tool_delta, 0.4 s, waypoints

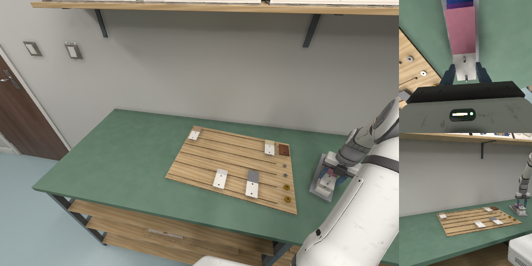R 552 622 428, 0 100 0, 78 0 -63, 49. Base. Camera 698, 0 65 76, 100 0 0

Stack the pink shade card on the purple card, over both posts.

R501500518500500500489
